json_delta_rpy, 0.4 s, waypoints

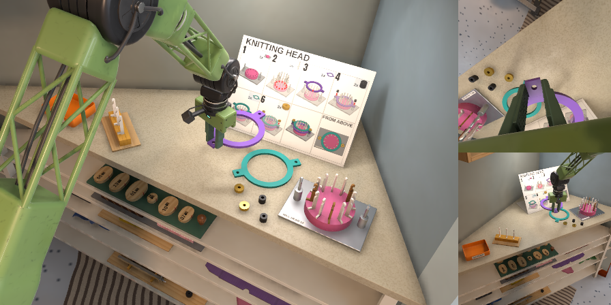R 844 147 129, 0 -1 -100, 7 100 -1, 25. Camera 143 -464 1004, 56 45 -70, 66 -75 5

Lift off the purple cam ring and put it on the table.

{"arm": {"position": {"x": -20.6, "y": 53.3, "z": -76.5}, "rotation": {"roll": 0.1, "pitch": 0.4, "yaw": 16.2}, "grip": 0.13}}
